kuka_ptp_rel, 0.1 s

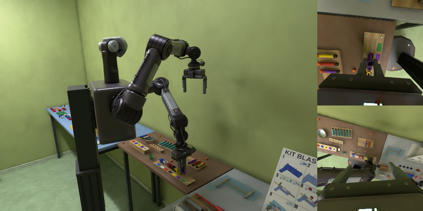R joints 148 -6 -131 71 -72 69 120, 504 -1 487, 0 0 -100, 57 -82 0, 110. L joints 95 -5 -124 90 -56 3 -68, 389 -57 58, 1 0 -100, -96 -28 -1, 19. Torso joints 730. Base. Camera -94 -1100 741, 32 91 -26, 94 -34 -5

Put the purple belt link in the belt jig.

L: PTP_REL {A1 -0.15, A2 -0.08, A3 -0.10, A4 -0.14, A5 0.08, A6 -0.07, A7 -0.04}
L: GRIP(11.0)
